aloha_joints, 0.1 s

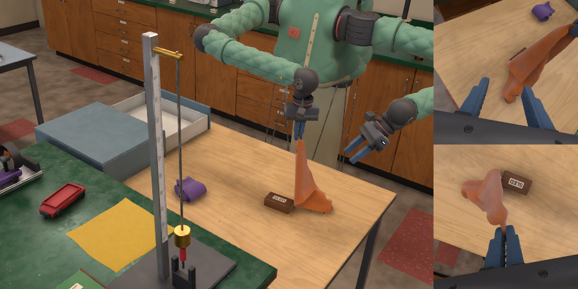R joints 89 -4 -91 81 88 -89 45, 699 336 271, 1 -1 -100, 65 -76 1, 4. L joints 89 90 -98 113 108 -45 -33, 680 529 265, 46 -48 -75, -72 -69 0, 50. Torso joints 754. Base. Camera 1967 1014 1065, -66 -55 -51, -64 76 2
[1.559, 1.572, -1.704, 1.976, 1.883, -0.781, -0.575, 0.46, 1.562, -0.074, -1.592, 1.413, 1.543, -1.547, 0.778, 0.04, 0.754, 0.000, 0.000, 0.000]

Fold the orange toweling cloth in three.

[1.538, 1.580, -1.714, 2.011, 1.921, -0.680, -0.613, 0.46, 1.585, -0.077, -1.559, 1.377, 1.572, -1.578, 0.839, 0.00, 0.763, 0.000, 0.000, 0.000]
